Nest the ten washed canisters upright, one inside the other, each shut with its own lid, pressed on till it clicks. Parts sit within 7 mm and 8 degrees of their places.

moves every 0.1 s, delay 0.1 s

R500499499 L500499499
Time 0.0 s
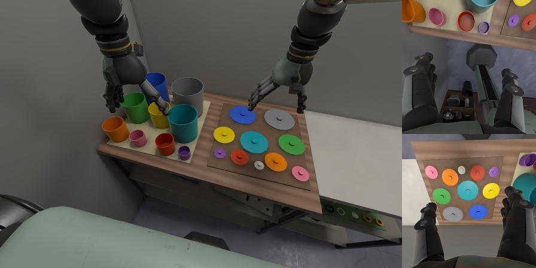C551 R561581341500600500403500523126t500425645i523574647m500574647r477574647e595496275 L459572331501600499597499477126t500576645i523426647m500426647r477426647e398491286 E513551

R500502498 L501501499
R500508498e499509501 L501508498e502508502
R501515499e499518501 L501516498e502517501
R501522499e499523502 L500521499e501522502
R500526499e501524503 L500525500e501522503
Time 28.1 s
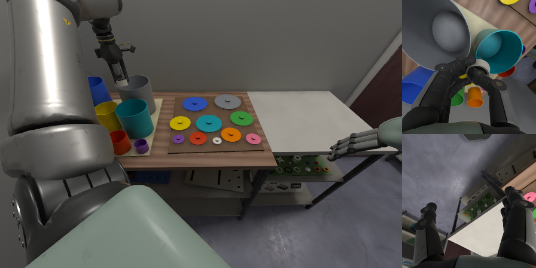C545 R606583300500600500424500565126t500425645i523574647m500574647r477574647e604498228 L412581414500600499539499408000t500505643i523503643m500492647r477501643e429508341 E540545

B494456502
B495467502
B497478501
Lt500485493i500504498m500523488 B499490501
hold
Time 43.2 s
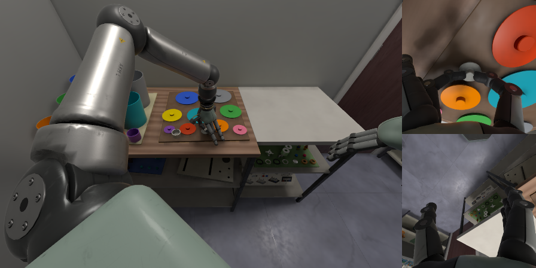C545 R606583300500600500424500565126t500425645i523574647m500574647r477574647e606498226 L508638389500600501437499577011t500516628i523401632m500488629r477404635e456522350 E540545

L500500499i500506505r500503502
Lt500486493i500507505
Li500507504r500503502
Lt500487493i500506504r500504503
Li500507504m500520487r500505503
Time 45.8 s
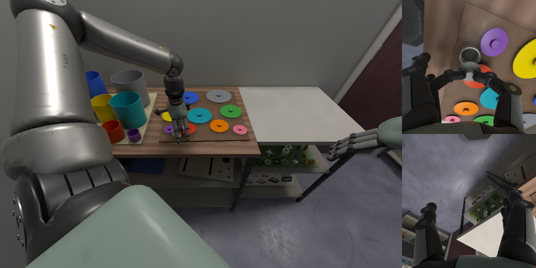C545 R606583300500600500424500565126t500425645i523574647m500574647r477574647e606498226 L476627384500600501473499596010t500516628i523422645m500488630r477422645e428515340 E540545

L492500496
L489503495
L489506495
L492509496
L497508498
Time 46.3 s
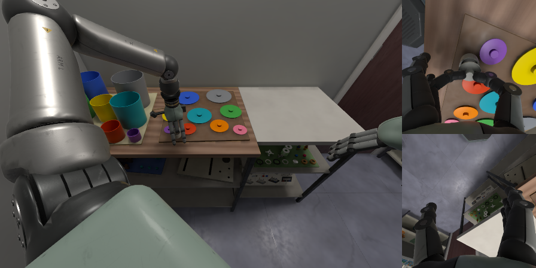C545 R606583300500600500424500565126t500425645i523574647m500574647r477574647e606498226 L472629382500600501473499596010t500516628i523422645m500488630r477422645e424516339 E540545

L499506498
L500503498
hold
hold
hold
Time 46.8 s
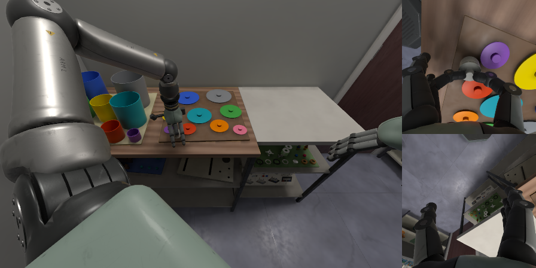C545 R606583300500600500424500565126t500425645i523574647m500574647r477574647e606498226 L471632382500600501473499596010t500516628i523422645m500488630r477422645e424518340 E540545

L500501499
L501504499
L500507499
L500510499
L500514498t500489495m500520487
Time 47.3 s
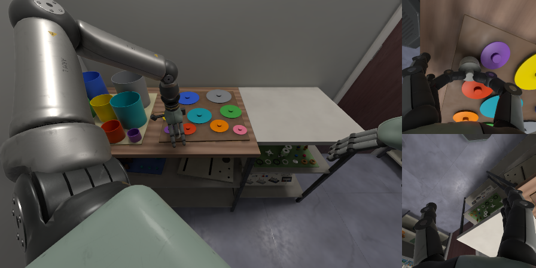C545 R606583301500600500424500565126t500425645i523574647m500574647r477574647e606498227 L471633383500600501473499596011t500516627i523422645m500488629r477422645e424518341 E540545

L499517498t500487494m500521488
L499519498t500487494
L499520499
hold
hold
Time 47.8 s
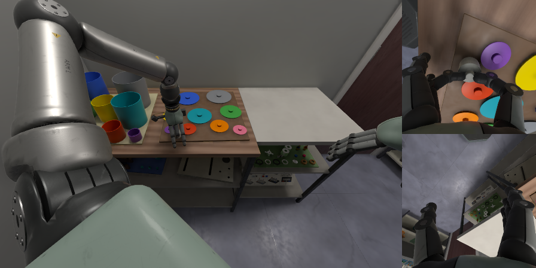C545 R606584301500600500424500565126t500425645i523574647m500574647r477574647e606498228 L472634384500600502473498596011t500516625i523422645m500487626r477422645e425519343 E540545

hold
hold
L499520498499500500500
L499521498
L499522498
L498523498
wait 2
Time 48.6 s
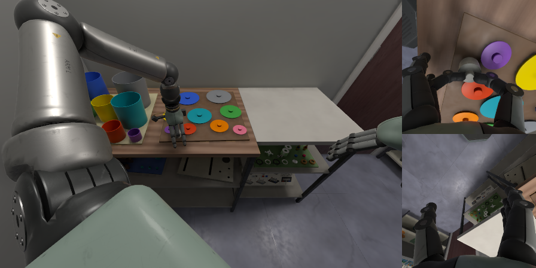C545 R606584301500600500424500565126t500425645i523574647m500574647r477574647e606498229 L472634385500600503473498596012t500516625i523422645m500487625r477422645e425519343 E540545

hold
L498508498
L497494498
L495485498499501500500e491496494
L491479497500503500500m500522487
L486475494500506500500
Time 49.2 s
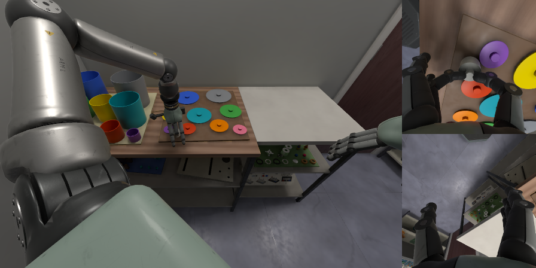C546 R606584301500600499424501565126t500425645i523574647m500574647r477574647e606498226 L470631382500600501474499596010t500516628i523422645m500488629r477422645e422518338 E540545

L481473494500508500500m500521486
L474477496500510500500t500488493m500520487
L468482496500512500500m500519487
L463488495500514501500t500489494m500518488
L460492494500516501500
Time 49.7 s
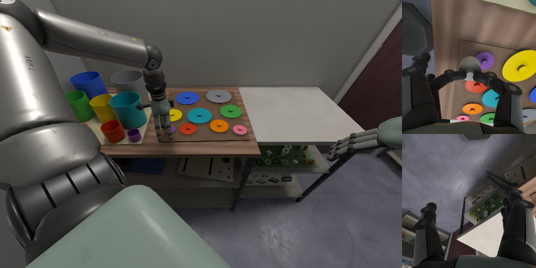C545 R606583300500600500424500565126t500425645i523574647m500574647r477574647e606498226 L458619381501600501490499599010t500516628i523422645m500488630r477422645e411514330 E540545

L460496494500516500500
L460498494500516500500t500490494
L462500495500515501500m500517488
L466502495500514501500
L473503496500511500500
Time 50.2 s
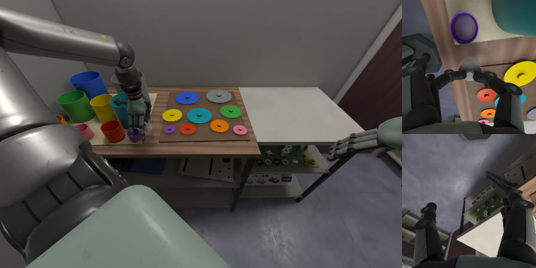C545 R606583300500600500424500565126t500425645i523574647m500574647r477574647e607498226 L437617379501600501520499598010t500516628i523422645m500488630r477422645e403511319 E540545

L479502496500509500500
L485501497500506501500
L491501498500503501500
hold
hold
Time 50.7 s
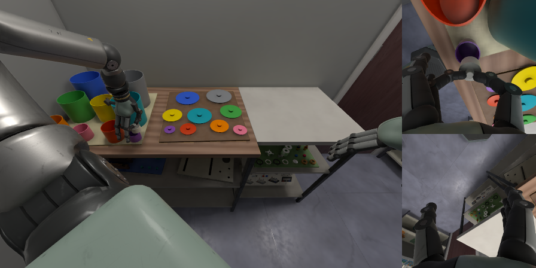C545 R606583300500600500424500565126t500425645i523574647m500574647r477574647e607498226 L426619378501600500534500594010t500516628i523422645m500488630r477422645e401509316 E540545

L500499499501500500500
hold
hold
L500499498
hold
L497499499499500500500
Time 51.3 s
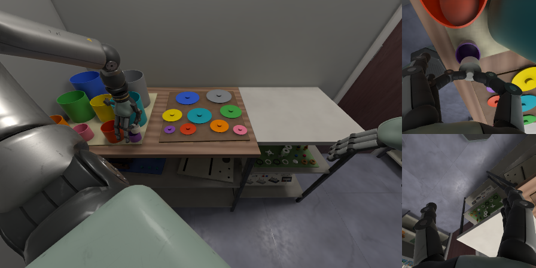C545 R606584300500600500424501565126t500425645i523574647m500574647r477574647e607498226 L426619378501600501534499594010t500516628i523422645m500488630r477422645e401509315 E540545

L493499499
L490499499499500500500
L489500499499500501500
L492503499
L496506499499500500500
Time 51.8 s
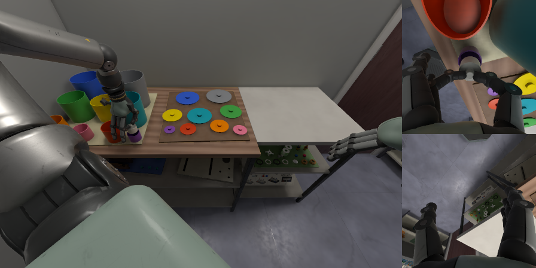C545 R606583300500600500424500565126t500425645i523574647m500574647r477574647e607498226 L421619378500600499535501594010t500516628i523422645m500488630r477422645e401509315 E540545

L499510499
L500514499
L501516499
L501515499t500492496m500514491
L500510499t500497499m500505498
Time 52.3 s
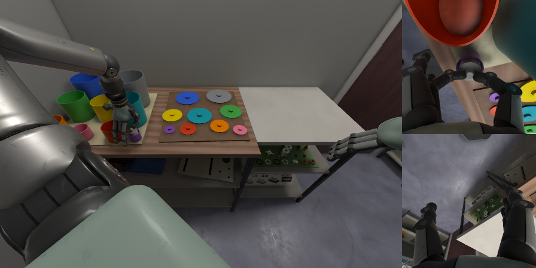C545 R606584300500600500424500565126t500425645i523574647m500574647r477574647e607498226 L421628378500600498535502594010t500516628i523422645m500488630r477422645e400514319 E540545

L500505499t500501500m500500501
L500502498m500499500
Lt500501499
Lt500501500m500500499
Lt500503499m500498499
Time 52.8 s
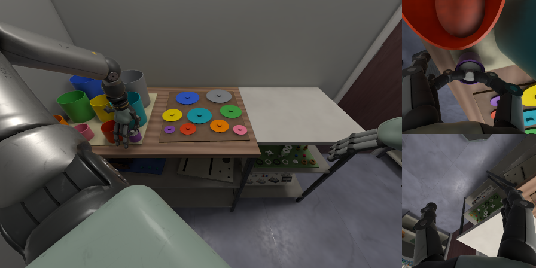C545 R606584300500600500424500565126t500425645i523574647m500574647r477574647e607498226 L421629378500600498534502594014t500518628i523422645m500487631r477422645e400515319 E540545

Lt500504500m500497499
Lt500504500
Lt500502500
hold
hold
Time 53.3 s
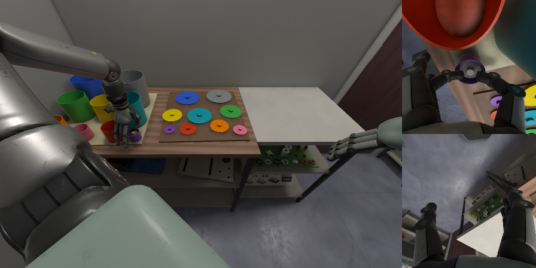C545 R606584300500600500424500565126t500425645i523574647m500574647r477574647e607498226 L421629378500600498534502594020t500521628i523422645m500484630r477422645e400515319 E540545

hold
L502495500
L504492500501500500500t500501501i500495498m500497501r500495498
L510488502t500502501i500486492m500495501r500486492
L518486505i500483491r500483491
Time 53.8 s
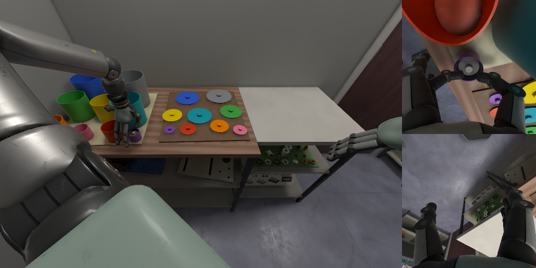C545 R606584300500600499424501565126t500425645i523574647m500574647r477574647e607498226 L422627379500600499534501594022t500522628i523420644m500482630r477420644e400514319 E540545

L528485508i500484490r500484490
L535488511i500488491r500488491
L540494513501501500500i500494495r500495495e518505521
L543500514r500496497e523505524
L543506514i500496496e526507526
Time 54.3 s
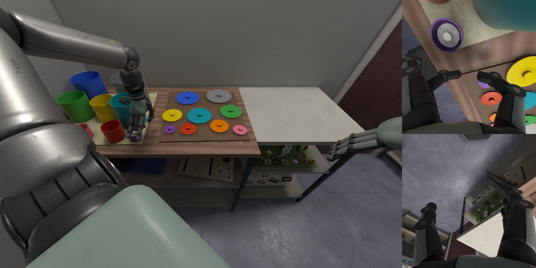C545 R606583300500600499424501565126t500425645i523574647m500574647r477574647e607498226 L440622385500600499535501594027t500523629i523402633m500479631r477403634e406514325 E540545

L542510513501500499500i500497497e528507526
L535511511i500497497r500496496
L528510509i500497498r500496496
L518507505
L511503502i500497497
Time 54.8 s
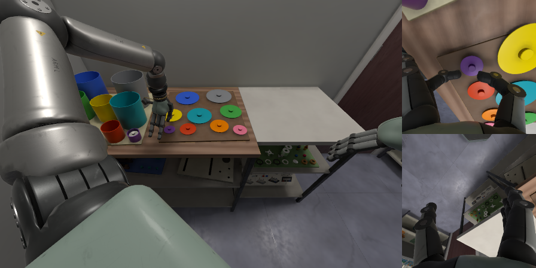C545 R606584300500600499424501565126t500425645i523574647m500574647r477574647e606498226 L459628392500600500535500594027t500524629i523400631m500479631r477401633e420517337 E540545

L505500500
hold
hold
L500499499501500500500
hold
hold
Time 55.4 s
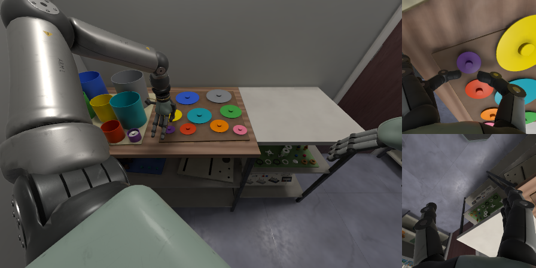C545 R606583300500600500424500565126t500425645i523574647m500574647r477574647e606498226 L462629392500600500535500594027t500524629i523398629m500479631r477401633e422518339 E540545

hold
hold
L499498499
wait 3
L500502499
L499506498
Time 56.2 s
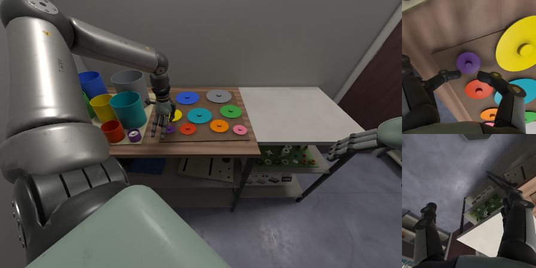C545 R606584300500600500424500565126t500425645i523574647m500574647r477574647e606498226 L461629392500600501535499594027t500524629i523398629m500479631r477401633e422518339 E540545

L499511498
L499514498
L499514498
L500511498t500498500m500502500
L500507498t500495500m500505500
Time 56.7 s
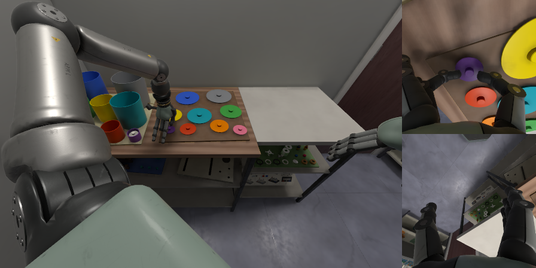C545 R606584300500600500424501565126t500425645i523574647m500574647r477574647e606498226 L461636392500600500535499594027t500524629i523398629m500479631r477401633e422521340 E540545

L500504498
Lt500496500m500505500
Lm500504501
Lt500497500m500504500
Lt500497500m500504500
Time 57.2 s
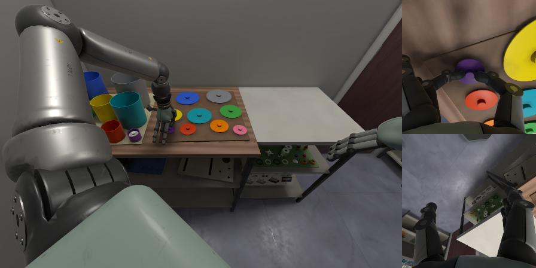C545 R606584300500600500424500565126t500425645i523574647m500574647r477574647e606498226 L461638392500600501535499594017t500519629i523398629m500485630r477401633e423522341 E540545

Lt500501500m500502500
Lt500497498i500502502m500508497r500497498
Lt500491495i500506505m500516491r500501500
Lt500486492m500521486r500504503
Li500506505r500506505
Lt500486493i500506505m500521487r500506505
